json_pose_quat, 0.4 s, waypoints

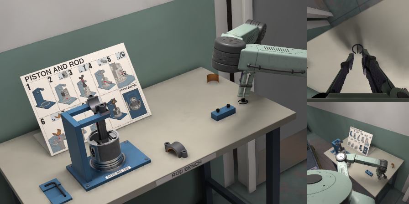R 626 -126 810, 16 14 -98, -65 76 0, 22. Base. Camera -101 1444 1711, 52 -71 -47, -83 -54 -11
{"arm": {"position": [0.626, -0.126, 0.810], "rotation": [0.100, -0.347, 0.932, 0.038], "gripper": 0.022}, "base": [0.000, 0.000, 0.000]}

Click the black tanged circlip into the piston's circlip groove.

{"arm": {"position": [0.626, -0.126, 0.786], "rotation": [0.097, -0.343, 0.934, 0.034], "gripper": 0.000}}
